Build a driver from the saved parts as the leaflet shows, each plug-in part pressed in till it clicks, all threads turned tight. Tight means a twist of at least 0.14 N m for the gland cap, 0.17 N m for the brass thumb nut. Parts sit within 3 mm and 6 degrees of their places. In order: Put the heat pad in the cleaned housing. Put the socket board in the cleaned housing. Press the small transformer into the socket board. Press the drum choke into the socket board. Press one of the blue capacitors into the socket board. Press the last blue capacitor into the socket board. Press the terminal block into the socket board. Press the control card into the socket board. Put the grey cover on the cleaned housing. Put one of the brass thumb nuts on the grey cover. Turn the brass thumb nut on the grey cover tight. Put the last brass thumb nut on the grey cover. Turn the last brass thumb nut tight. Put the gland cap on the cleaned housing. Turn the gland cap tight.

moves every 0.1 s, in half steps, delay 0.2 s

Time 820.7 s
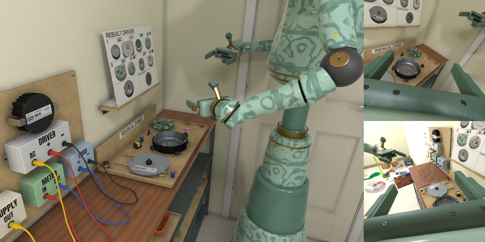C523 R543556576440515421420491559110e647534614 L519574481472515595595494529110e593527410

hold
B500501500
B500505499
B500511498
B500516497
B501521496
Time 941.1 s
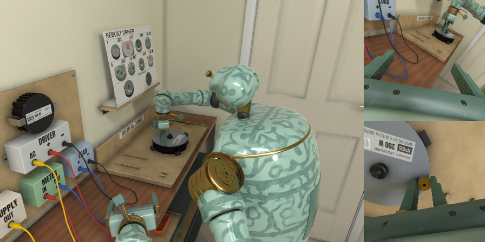C523 R482648531501600500513500401023e546600563 L465627411486518597598490516110e536637325

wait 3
R501496499
hold
hold
R501496499500500500510
R501496499500500500507
hold
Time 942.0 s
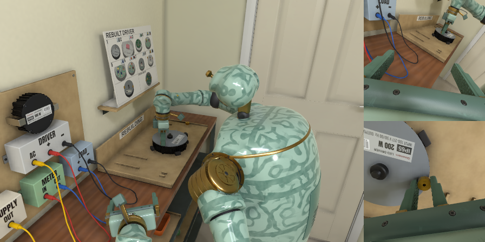C523 R482648531501600500511500401024e546600563 L465627411486518597598490516110e536637325

hold
R500500500500476500500
R500500500500432500500
R501498501500402500500
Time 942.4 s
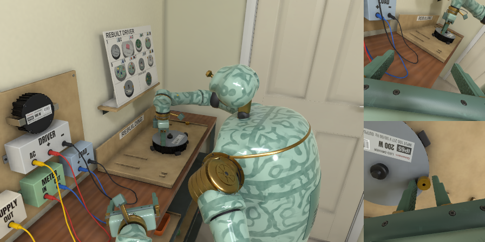C523 R482648531501600500513500401030e546600563 L465627410486518597598490516110e536637325

R501498501500394500500
R501498499500392500500
R501500499500392500500
R500498500500392500500
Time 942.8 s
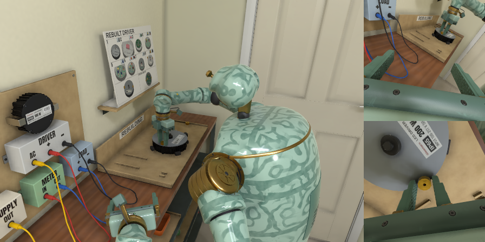C523 R482648531501600500575499434030e546596563 L466627410486518597598490516110e536637325

R500498500500392500500
R500498500500392500500
R501500499500392500500
R501500499500392500500
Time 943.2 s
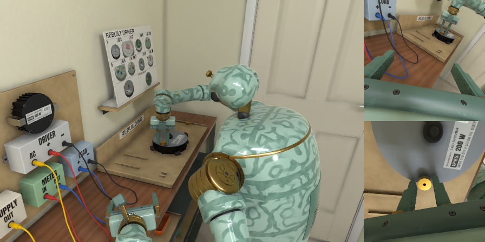C523 R482648531501600500600499510030e546592563 L465627410486518597598490516110e536637325

R500498500500392500500
R500498500500392500500
R500498500500392500500
R501498499500392500500
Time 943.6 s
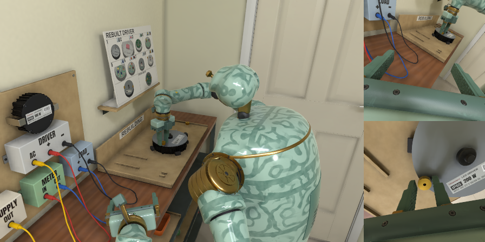C523 R482648531501600500561500579030e546588562 L465627410486518597598490516110e536637325

R501498499500392500500
R500500500500392500500
R500500500500392500500
R500498500500390500500
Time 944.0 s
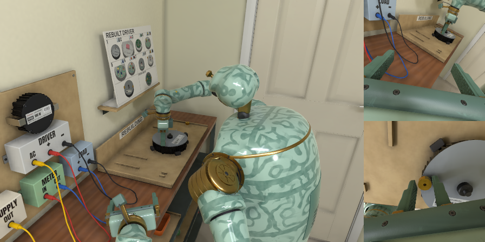C523 R482648531501600500484500599030e547585562 L465627410486518597598490516110e536637325

R501498499500390500500
R501498501500410500500
R501498501500442500500
R501500499500472500500
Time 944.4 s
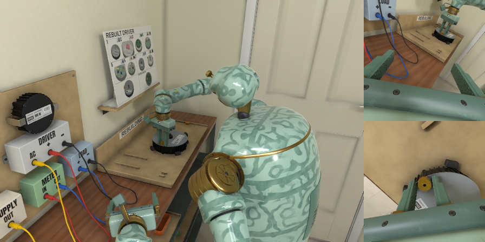C523 R482648531500600500418500557030e547582561 L465627410486518597598490516110e536637325

R501500499500490500500
hold
hold
R500498500500500500481
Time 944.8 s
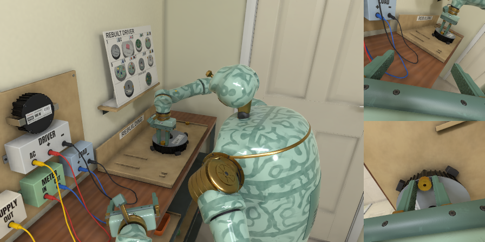C523 R482648531501600500408501540030e547581561 L465627410486518597598490516110e536637325

hold
hold
hold
R500498500500526500500
R500498500500570500500
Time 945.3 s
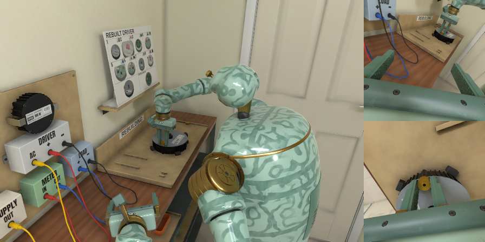C523 R482648531501600500408501540023e547581561 L466627410486518597598490516110e536637325

R500498500500600500500
R501498499500608500500
R501498499500610500500
R501498499500610500500
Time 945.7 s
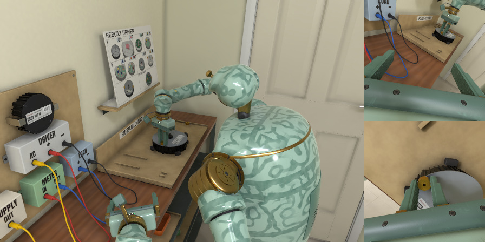C523 R482648531501600500434501575023e547583561 L465627410486518597598490516110e536637325

R501498499500610500500
R501498499500610500500
R501498499500610500500
R501498499501610501500e503506503
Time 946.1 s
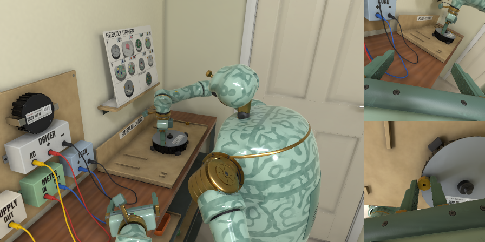C523 R482648531501600500511500599023e547586562 L465627411486518597598490516110e536637325

R501498499501610501500
R501498499500610500500
R501498499500610500500
R501498499499610501500
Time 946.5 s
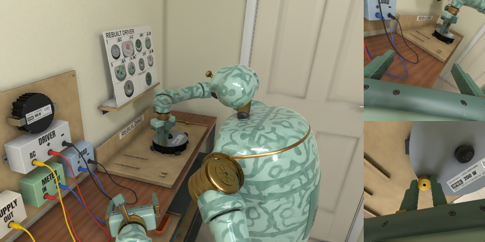C523 R482648532501600500581499559023e547588563 L465627410486518597598490516110e535638325

R501498499499610501500
R500498497499610501500
R500498497500610500500
R499498499501610501500
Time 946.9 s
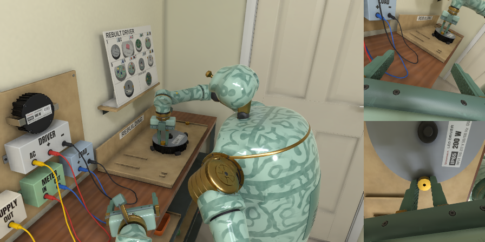C523 R482648532501600500600499491023e547592563 L465627410486518597598490516110e536638325

R500498500501586501500
R501498499499544501500
hold
hold
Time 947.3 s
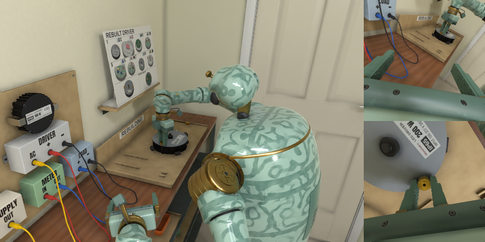C523 R482648532501600500563500422023e546596563 L465627410486518597598490516110e536638325

R503498497500502500510
R503498497500502500509
hold
R501500501500500500500
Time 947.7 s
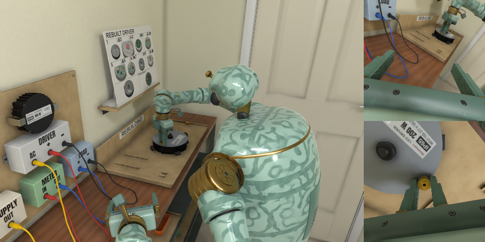C523 R481648532500600500554500416023e546596563 L465627411486518597598490516110e536638325

hold
hold
hold
R500482500
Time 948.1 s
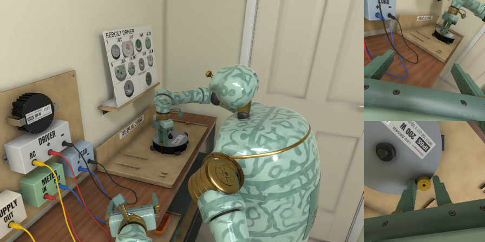C523 R482648531501600500554500416032e546596563 L465627410486518597598490516110e536638325

R504466507500498500500
R517460534500494500500
R530464566500488500508
R538476586501484499500
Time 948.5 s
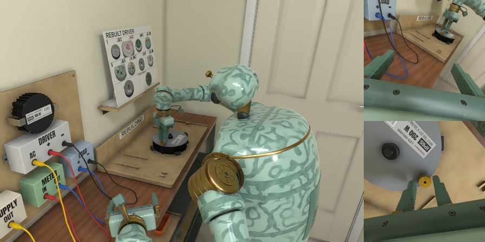C523 R482643533501600500555500416032e547594563 L465627410486518597598490516110e536638325

R541488595501482499500
R541500595501482499500
R540508596500480500500
R540514596500478500500
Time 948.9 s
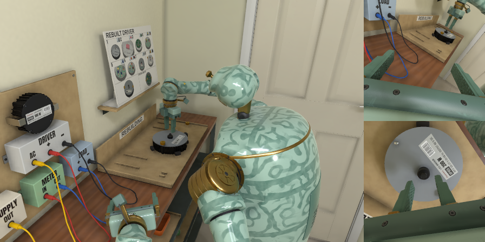C523 R490639552501600500564500424040e558590568 L465627410486518597598490516110e536638325

R540518596501476499500
R540522596503476500500
R538524595503476500500
R538524595500474500500
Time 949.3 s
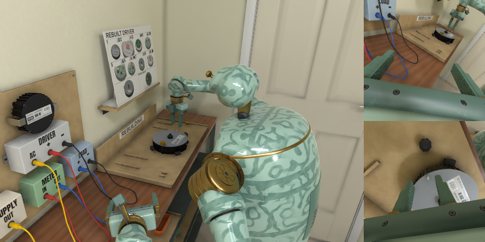C523 R497642571501600500575499434040e569591571 L466627410486518597598490516110e536638325

R537526593500474500500
R535526595501476501500
R535526595503476500500
R531524590501478499500
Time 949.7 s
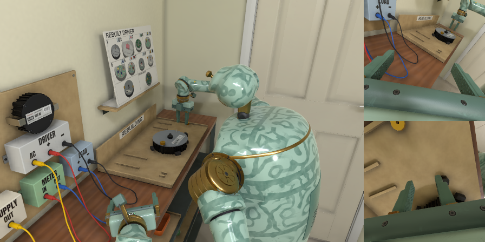C523 R505648591501600499586499449040e574593572 L466627410486518597598490516110e536638325

R527520583500482500500
R521514564501486501500
R514508542501490501500
R506504520
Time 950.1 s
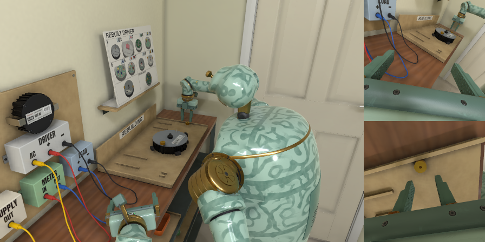C523 R512653613500600499594499465040e572595572 L465627410486518597598490516110e536638325

hold
R500498500
hold
R501500499
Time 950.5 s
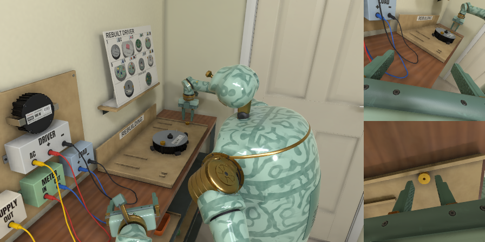C523 R514654617500600499595500468040e569596571 L465627410486518597598490516110e536638325

R499512499
R499524499501502499500
R500528500
R500526500
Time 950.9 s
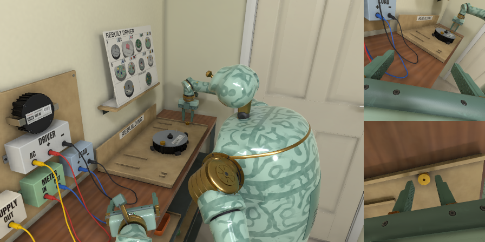C523 R514655617500600500595500468040e570596571 L466627410486518597598490516110e536638325

R500516500
hold
hold
R501498499501500501471
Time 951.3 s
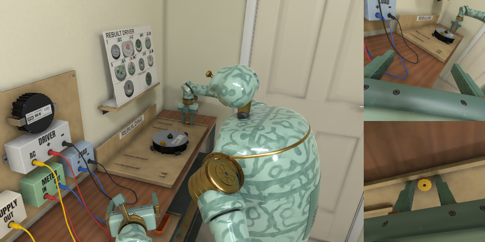C523 R513661617501600500594499467040e569599571 L465627410486518597598490516110e535638325

hold
hold
hold
hold
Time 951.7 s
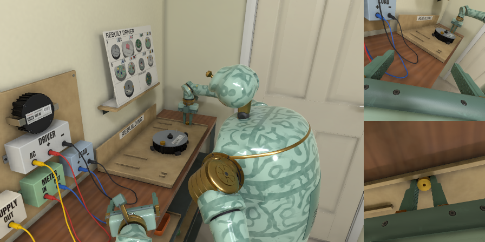C523 R514661617500600501594500467024e570599571 L466627410486518597598490516110e535638325

hold
R499484496500496500500
R496466484500488500500
R490454462500470500500
R484450439500452500500
R482456425501442499500
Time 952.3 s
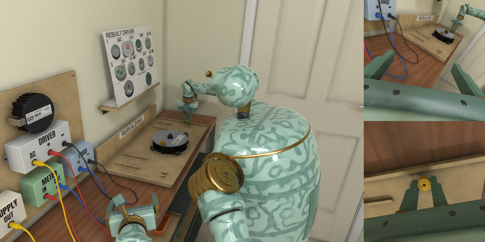C523 R513658616500600501596500471024e571597572 L465627411486518597598490516110e535638325

R479464422500438497500
R479472422499436499500
R476478422499436499500
R475482421499436499500e494480497
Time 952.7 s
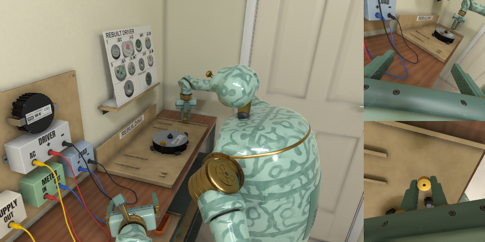C523 R509648599500600502599499517024e576592572 L466627410486518597598490516110e535638325

R473480419499436499500
R472480418497440500500
R472482421497446500500
R477484438500458500500
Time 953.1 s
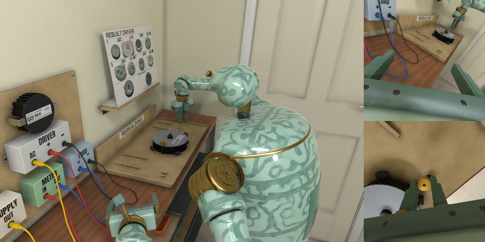C523 R503643582500600501579499561024e575588571 L466627410486518597598490516110e536637325

R484488456500474500500
R493494479499488499500
R497498494
hold
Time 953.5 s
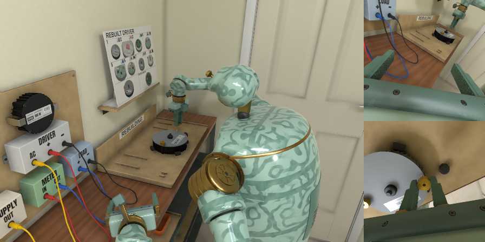C523 R499641569500600501560499580024e572586571 L466627410486518597598490516110e536637325

hold
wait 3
R501500501
hold
hold
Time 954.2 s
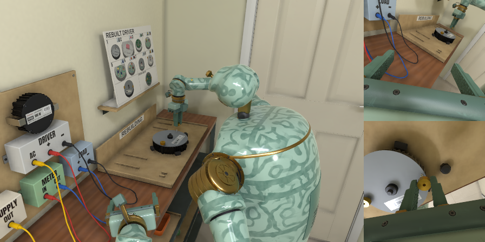C523 R499641569501600500560499580024e571586570 L465627410486518597598490516110e536637325

hold
R496510496499500501500
R493522493
R494524494
R499520496
